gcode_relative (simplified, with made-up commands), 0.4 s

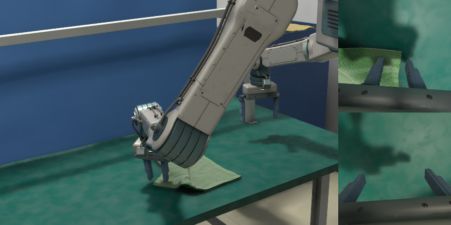R 692 63 90, 0 0 -100, 0 100 0, 110. L 444 473 27, 15 -10 -98, 55 84 0, 40. Camera -845 649 671, 93 -16 -32, -18 -98 -4

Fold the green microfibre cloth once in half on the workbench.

T1 G91 G1 X-0.3 Y-0.5 Z0.2
T2 G91 G1 X-2.0 Y-4.8 Z-8.1 A0.4 B0.2 C-0.1 S13.4
